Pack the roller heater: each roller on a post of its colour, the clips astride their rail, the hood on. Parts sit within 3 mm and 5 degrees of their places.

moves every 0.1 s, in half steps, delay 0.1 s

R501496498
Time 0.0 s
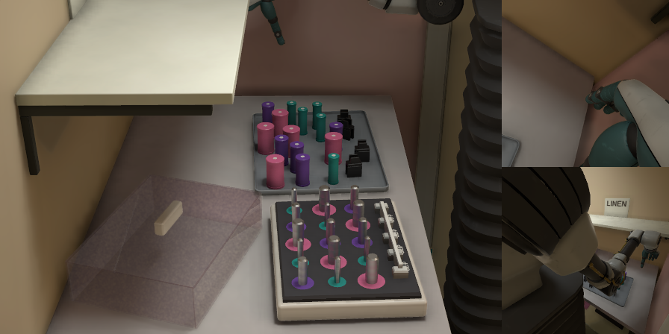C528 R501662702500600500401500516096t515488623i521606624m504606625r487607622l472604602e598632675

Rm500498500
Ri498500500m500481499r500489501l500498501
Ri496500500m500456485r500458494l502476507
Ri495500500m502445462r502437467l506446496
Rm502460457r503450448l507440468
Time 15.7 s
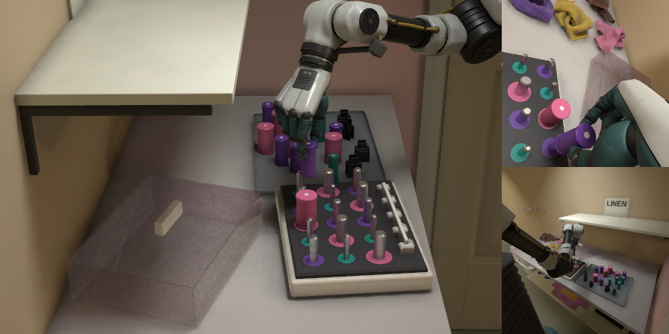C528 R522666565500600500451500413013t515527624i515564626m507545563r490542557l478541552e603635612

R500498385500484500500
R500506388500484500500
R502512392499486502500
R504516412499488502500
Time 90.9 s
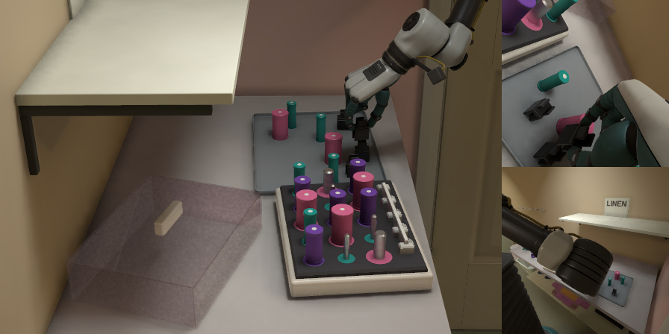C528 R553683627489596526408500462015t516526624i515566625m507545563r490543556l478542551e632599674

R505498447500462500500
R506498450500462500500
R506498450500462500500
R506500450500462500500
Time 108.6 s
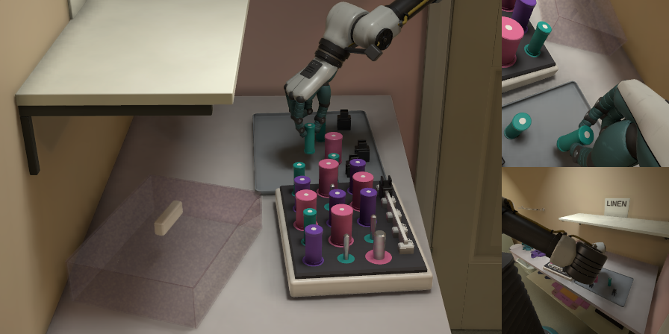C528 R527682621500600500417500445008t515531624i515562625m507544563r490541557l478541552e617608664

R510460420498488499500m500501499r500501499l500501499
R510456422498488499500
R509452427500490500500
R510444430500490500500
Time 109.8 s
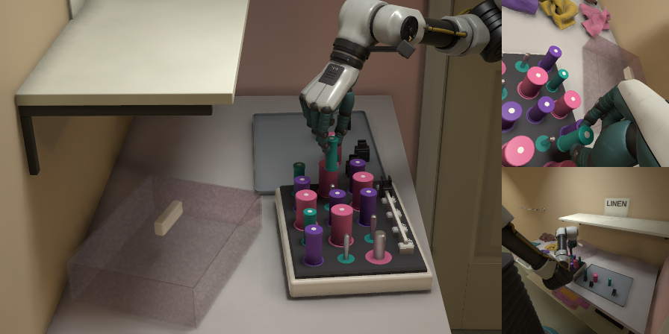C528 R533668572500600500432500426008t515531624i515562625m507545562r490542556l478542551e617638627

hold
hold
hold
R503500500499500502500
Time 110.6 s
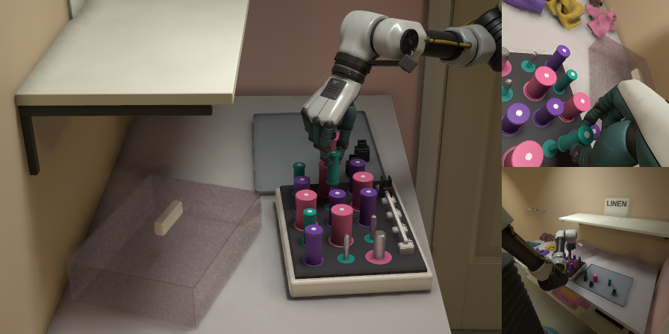C528 R533672571499600499433499426008t515531624i515562625m507545562r490542556l478542551e618639625

R501534498
R501536498
R501534498
R503526497
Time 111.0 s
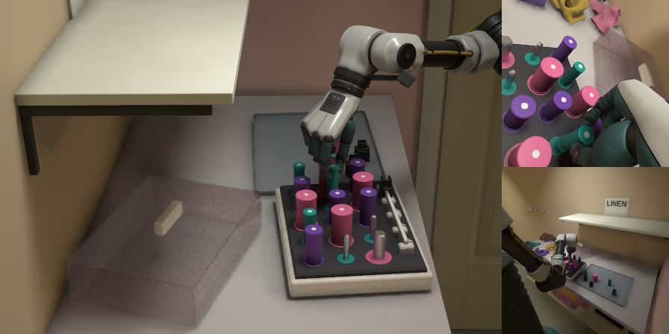C528 R533680571500600499433499426008t515531624i515562625m507545562r490542556l478542551e620640623

R501516498t501510497i502491497r500501500
R501508498t500504499i500497499r500501500
Rt500499500i500501500r500499500
Rt500497500i500503500r500499500
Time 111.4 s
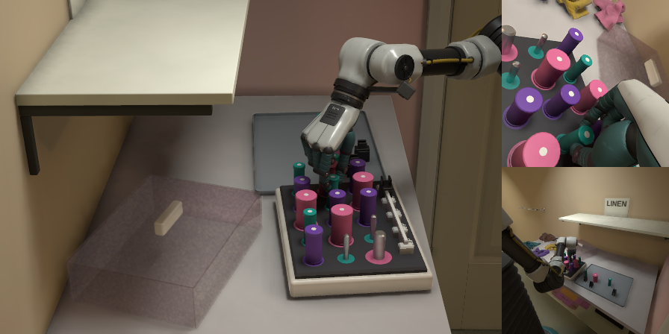C528 R533683571499600499433499426009t515530624i515563625m507545562r490543556l478542551e621641622

Rt500495500i500504500
hold
Rt500498500i499503500m500499504r500499502l500499501
R501494498t500499500i500502500m500499506r500499506l501498505
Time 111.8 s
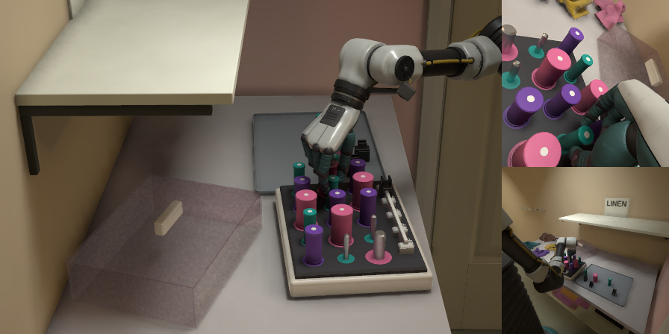C528 R533683571499600499433499426016t515525624i515567625m507545563r490542556l478542551e621641622

R502476501m500500506r500499505l500498504
R502456504m500500503l501498506
R499456517500498500500m499500502r500500502
R492468535500496500500m499500502r500500502l501500504
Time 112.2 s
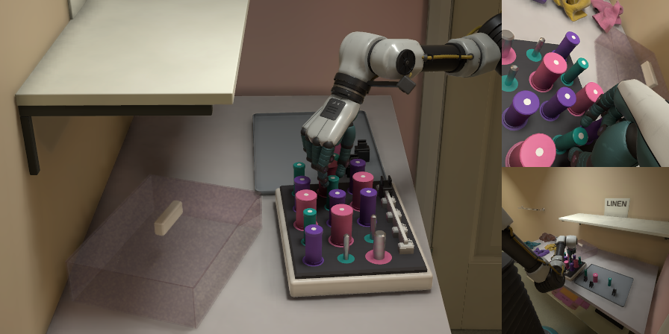C528 R533678572499600499433499426017t515525624i515569625m507545569r490541561l478539557e619639626

R486484564500492500500r500500502l500500502
R483492585500490500500m500500502r500500502
R479498600500490500500m500500502r500500502
R478500604500488500500m500500502r500500502
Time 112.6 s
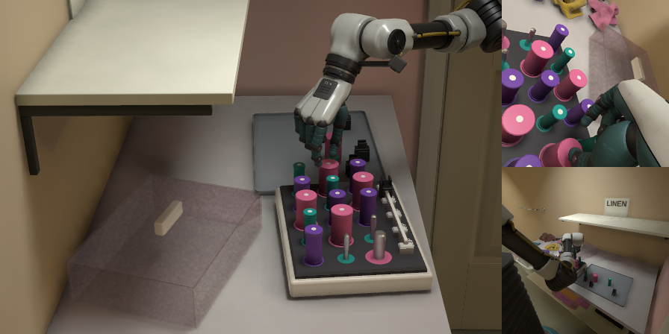C528 R529675587499600500437499422017t515525624i515569625m506544571r490541564l478539559e614627645

R478504604501488498500m500500502
R478506604501488498500
R477508601500488500500m500500502
R477506598500490500500
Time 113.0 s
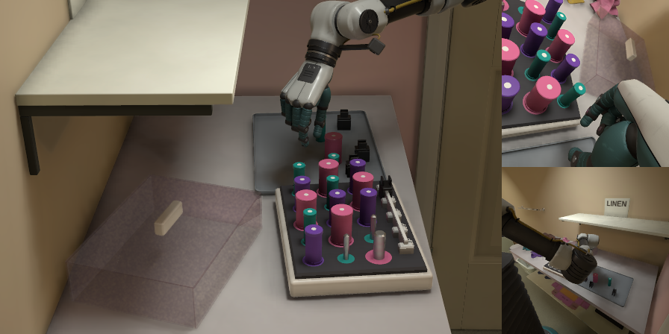C528 R524677609500600500444500417017t515525624i515569625m506544573r490541566l478539559e609611658

R483504580500492500500
R488502558500494500500
R495500530500496500500
hold
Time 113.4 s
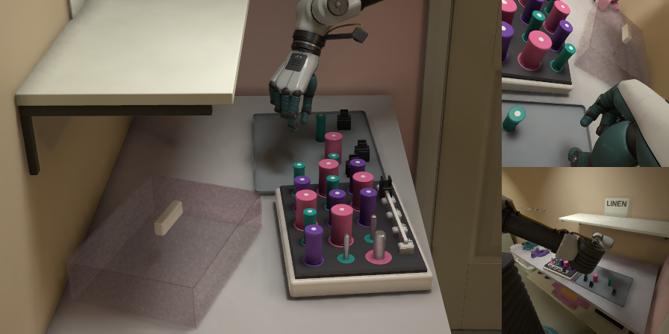C528 R520679625500600500449499414017t515525624i515569625m506544574r490541566l478539559e606606660

hold
hold
hold
hold
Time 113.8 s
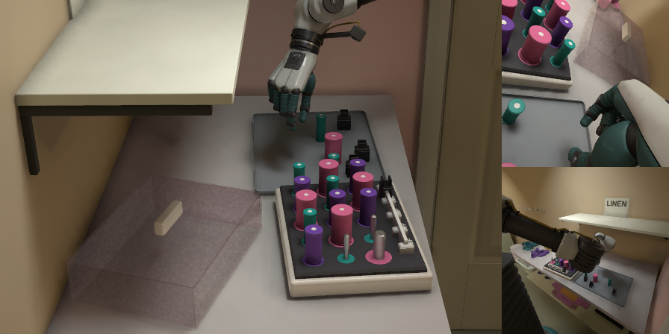C528 R521679625500600500449500414017t515525624i515569625m506544574r490541566l478539559e606606660

B501504499
B504514496
B507529491
B511542487
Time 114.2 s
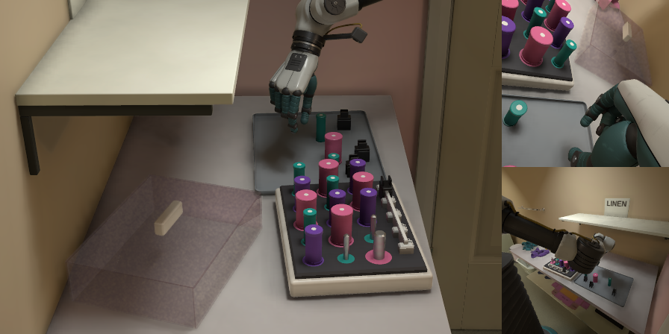C528 R523679623500600499448499415017t515525624i515569625m506544574r490541566l478539559e609606655

B513552485
B514555484
B513552484
B512544486
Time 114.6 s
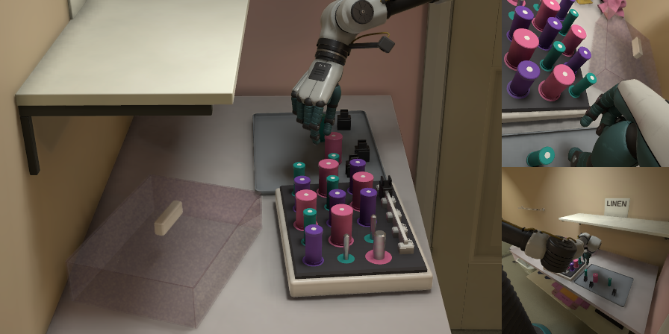C528 R534678605500600500444500417017t515525624i515569625m506544574r490541566l478539559e621606635

B508531490
B504516495
hold
hold
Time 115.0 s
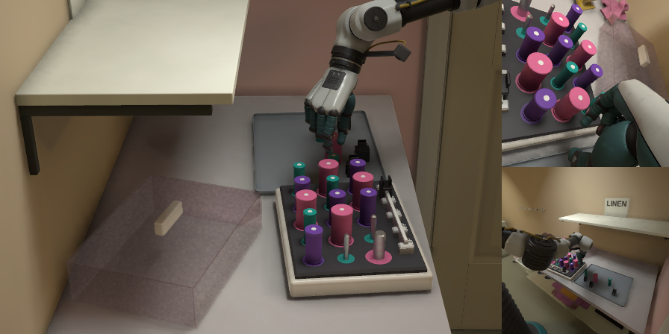C528 R536679599500600500442500418017t515525624i515569625m506544574r490541566l478539559e624606627

hold
hold
hold
hold
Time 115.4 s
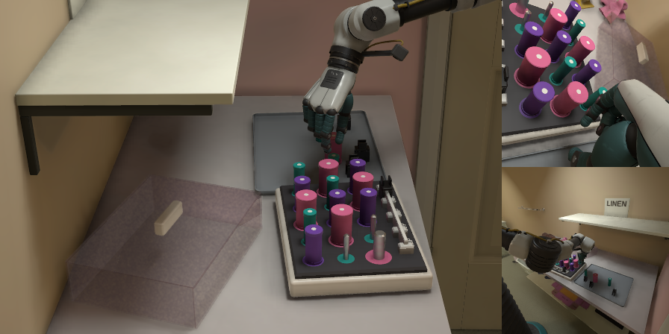C528 R536679601500600500442500418017t515525624i515569625m506544574r490541566l478539559e624606628

hold
hold
R502498501
R502504513
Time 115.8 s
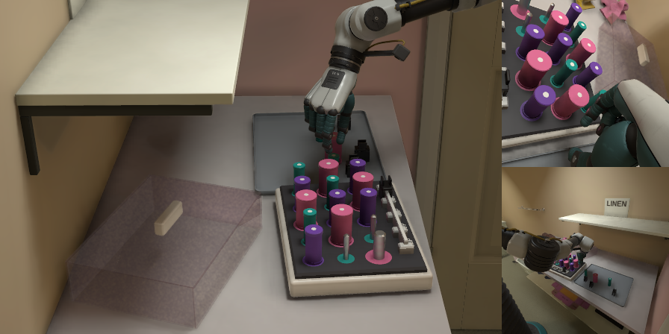C528 R536679600500600500443500418017t515525624i515569625m506544574r490541566l478539559e624606628

R505512525
R506520536
R505524544
R503522539
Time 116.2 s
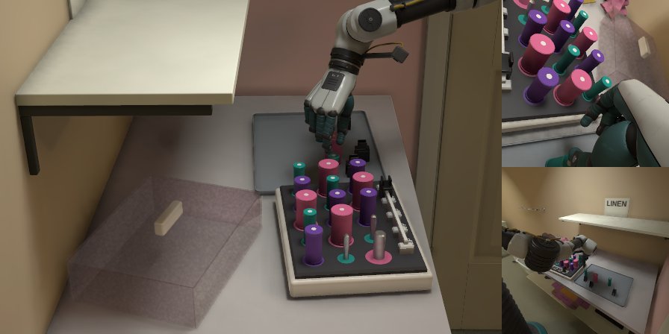C528 R537683608500600500442500418017t515525624i515569625m506544574r490541566l478539559e624607627

R504514529
R504506514
hold
R501496498
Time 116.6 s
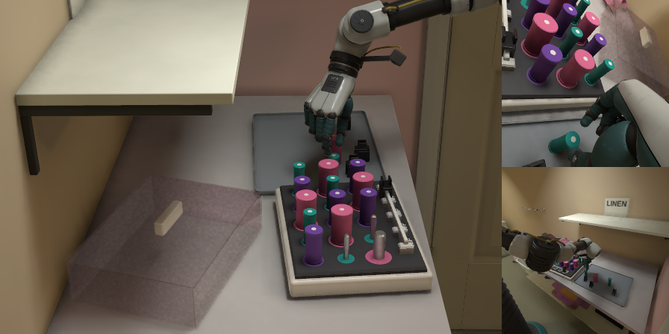C528 R537686612500600500442500418017t515525624i515569625m506544574r490541566l478539559e623608626

R501496498
hold
R503498497
R503506497
R503518497503498500500t500505500i500495500
R503528497t500501500i500498500
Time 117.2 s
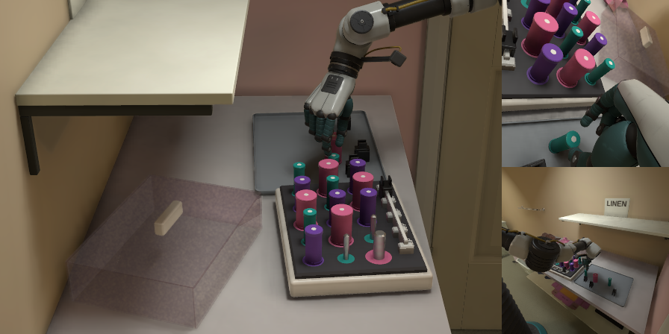C528 R537687612500600500443500418016t515525624i515569625m506544574r490541566l478539559e623610624

R503530497t501506499i501494499m500500499r500500499l501500499
R503522497t500503500i500495500m500499500r500499500l501500500
R501512498i500496500r500500501
R501502498500500500500t500499500i499500500r500500501
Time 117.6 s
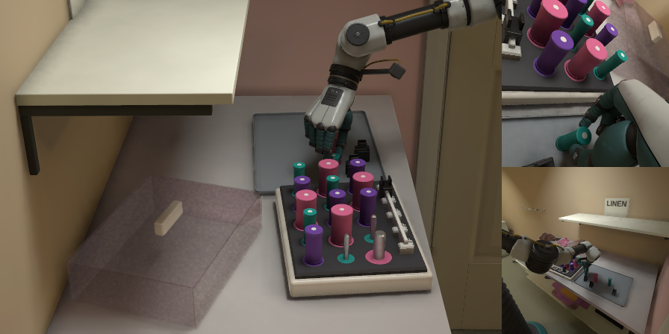C528 R537693612500600501443501418009t515529624i516564625m506543574r490540565l479539559e621613620

R503494497t501505499i501495498m500500498r500500499l500500499
R501474496t501511497i501490497m500500497r500500497l500500497
R501450493t501512496i501489496m500500497
R501432474t501513496i502488496m500500497r500500497l501500497
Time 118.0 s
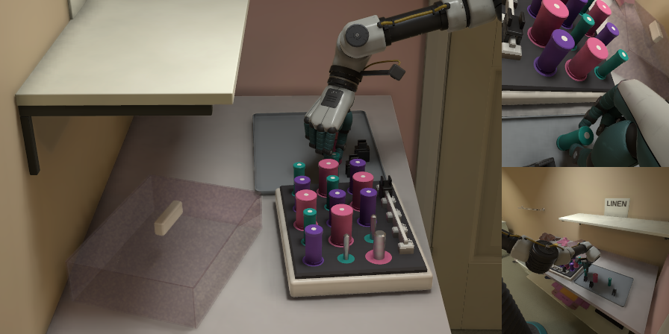C528 R537691612500600500443500418008t515530624i516562625m506543572r490540564l479539557e622611623

R502424452m500500497r500500497
R502420436m500500497r500500497l501501498
R501418428m500500497r500500497l500500498
R499428426
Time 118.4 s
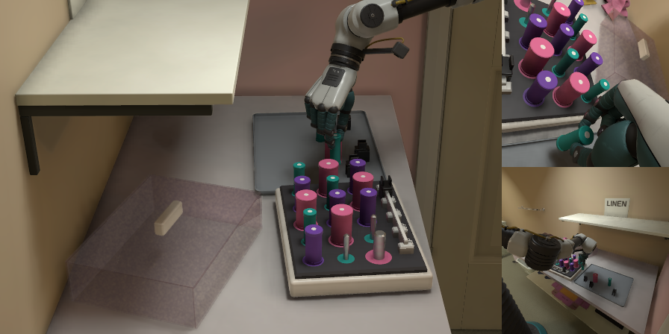C528 R537675602500600501443501418007t515531623i516562625m506543568r490540561l479540555e624600631

R498444425m500500497r500501497l500500498
R498466415
R499484402m500500497
R498496394m500501498r499501499l500501499
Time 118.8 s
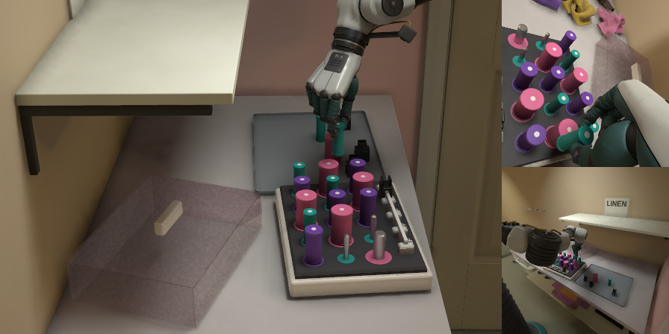C528 R537666585500600501443501418007t515531623i516562625m506543565r491541558l479539552e624606627

R498498388
R496498387
R498496388m500501499r500501499l500501499
R499498389
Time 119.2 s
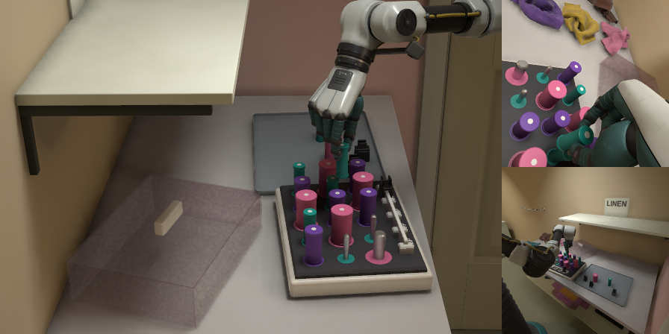C528 R536666562500600500443500418008t515531623i516562625m506544563r490542557l479540552e622626607

R499498392
R500502395
R499506405
R499518423
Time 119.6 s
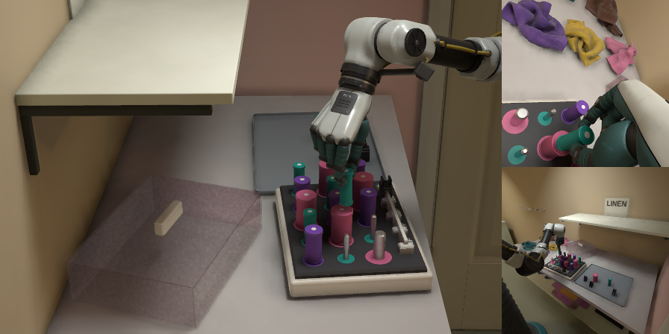C528 R535666539500600500443500418008t515531623i516562625m506545562r490542556l478541551e620636582

R500524448
R502516473
hold
hold
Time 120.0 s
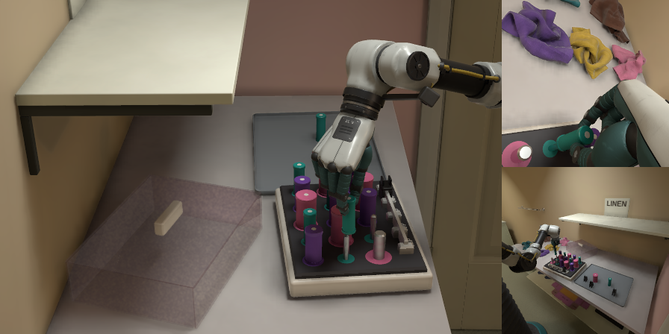C528 R535670530500600501443501418008t515531623i516562625m506545562r490542556l478541551e621638573

hold
R503498500
hold
R503498500500500503500
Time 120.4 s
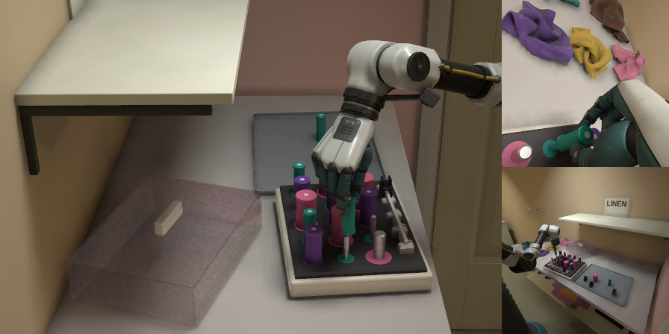C528 R535670530500600500443500418008t515531623i516562625m506545562r490542556l478541551e621638573

R503500500499500504500
R501506498499500504500
R501512498
R501522498
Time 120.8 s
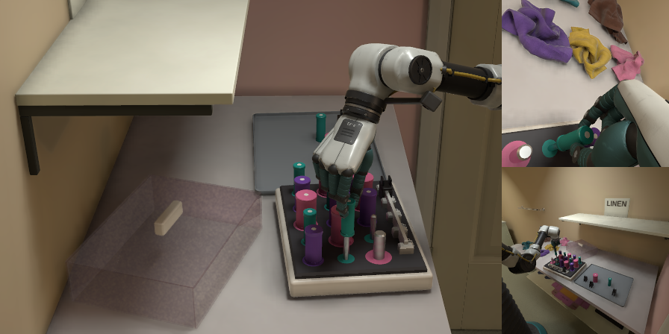C528 R535672530498600500443499418008t515531623i516562625m506545562r490542556l478541551e622639574

R503530500
R503536500
R503536500
R503530500
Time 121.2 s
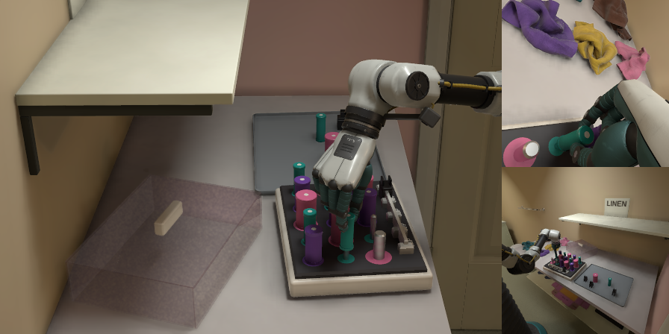C528 R535680530498600500443499418008t515531623i516562625m506545562r490542556l478541551e624639573

R503520500
R501510498t501506499i500494499
R501504498t501500500i500499500
Rt500498500i500502500
